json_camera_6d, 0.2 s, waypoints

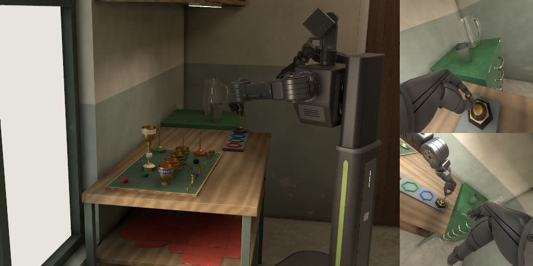R 446 -249 2642, -1 97 23, -90 -11 42, 81, tips 13 -10 103, 18 89 104, 3 90 105, -11 90 102, -24 88 86. L 208 -102 2670, 26 87 42, 62 18 -76, 3, tips 13 -28 104, 13 -50 105, 5 -38 53, -9 -36 47, -18 -35 43. Base. Camera 1394, 1 -97 -23
{"right": {"position": [0.446, -0.249, 2.642], "rotation": [-0.433, 0.201, -0.879, -0.902, -0.112, 0.418], "gripper": 0.081, "thumb": [0.013, -0.010, 0.103], "index": [0.018, 0.089, 0.104], "middle": [0.003, 0.090, 0.105], "ring": [-0.011, 0.090, 0.102], "little": [-0.024, 0.088, 0.086]}, "left": {"position": [0.208, -0.102, 2.670], "rotation": [0.739, -0.457, 0.495, 0.624, 0.185, -0.759], "gripper": 0.003, "thumb": [0.013, -0.028, 0.104], "index": [0.013, -0.050, 0.105], "middle": [0.005, -0.038, 0.053], "ring": [-0.009, -0.036, 0.047], "little": [-0.018, -0.035, 0.043]}, "base": [0.000, 0.000, 0.000]}

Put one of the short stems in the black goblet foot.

{"right": {"position": [0.445, -0.249, 2.642], "rotation": [-0.438, 0.201, -0.876, -0.899, -0.110, 0.424], "gripper": 0.081, "thumb": [0.013, -0.010, 0.103], "index": [0.018, 0.089, 0.104], "middle": [0.003, 0.090, 0.105], "ring": [-0.011, 0.090, 0.102], "little": [-0.024, 0.088, 0.086]}, "left": {"position": [0.207, -0.063, 2.680], "rotation": [0.729, -0.461, 0.506, 0.637, 0.184, -0.749], "gripper": 0.000, "thumb": [0.013, -0.038, 0.101], "index": [0.015, -0.040, 0.101], "middle": [0.005, -0.038, 0.054], "ring": [-0.009, -0.036, 0.047], "little": [-0.018, -0.035, 0.043]}, "base": [0.000, 0.000, 0.000]}
